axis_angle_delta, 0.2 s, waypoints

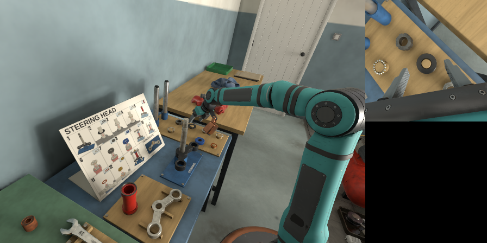R 775 -156 65, 47 3 -88, -13 -99 -10, 74. Camera 124 575 642, 61 -59 -52, -64 -76 11

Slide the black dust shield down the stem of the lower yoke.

position: 0.5 0.2 -1.1; rotation: 0.02 -0.15 0.99 3.0
